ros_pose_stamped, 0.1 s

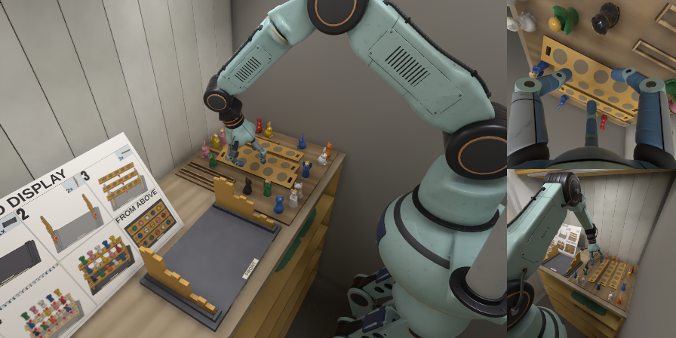R 508 -12 98, -19 -32 -93, 97 -18 -14, 66, tips 0 -41 147, 35 21 146, -35 21 146. Base. Camera 118 630 643, 40 -67 -62, -86 -51 0
pose: {position: {x: 0.5076, y: -0.0120, z: 0.0981}, orientation: {x: 0.748, y: 0.637, z: -0.179, w: 0.060}}
gripper: {position: 0.0661}
thumb: {thumb_x: 0.0000, thumb_y: -0.0410, thumb_z: 0.1465}
index: {index_x: 0.0354, index_y: 0.0208, index_z: 0.1463}
middle: {middle_x: -0.0354, middle_y: 0.0207, middle_z: 0.1464}
base: {forward: 0.0000, left: 0.0000, turn_left: 0.000}

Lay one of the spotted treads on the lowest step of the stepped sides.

pose: {position: {x: 0.5084, y: -0.0234, z: 0.0923}, orientation: {x: 0.713, y: 0.669, z: -0.202, w: 0.051}}
gripper: {position: 0.0663}
thumb: {thumb_x: 0.0000, thumb_y: -0.0406, thumb_z: 0.1468}
index: {index_x: 0.0355, index_y: 0.0210, index_z: 0.1462}
middle: {middle_x: -0.0354, middle_y: 0.0209, middle_z: 0.1464}
base: {forward: -0.0001, left: 0.0000, turn_left: 0.000}
